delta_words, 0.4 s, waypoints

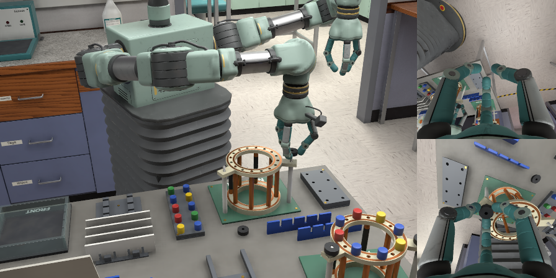R 188 567 1004, 0 100 0, -100 0 -2, 23, tips 0 -20 146, 17 10 146, -17 9 146. L 376 460 1294, 0 100 0, 91 0 41, 22, tips 0 19 147, 16 -10 146, -16 -9 147. Base. Camera 730, -2 47 88, 100 3 0

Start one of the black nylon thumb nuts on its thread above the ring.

R down 13 close 15t500506498i493495496m508496496 L right 0 open 1i500500500m501500500 B500500500
